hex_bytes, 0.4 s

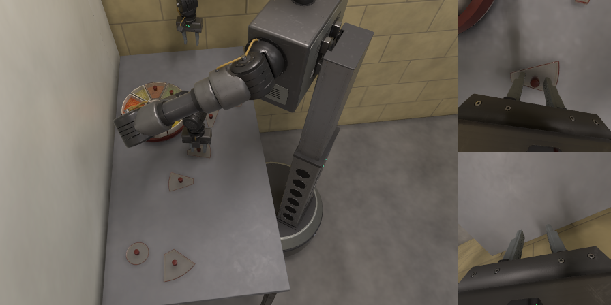R -180 1131 1347, 0 100 0, -99 0 12, 44. L -130 1233 814, -1 100 0, 100 1 -8, 38. Base. Camera 1257, 0 84 54, 100 0 0

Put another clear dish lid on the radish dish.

800800800800800800991800800800800800800FFF800800800
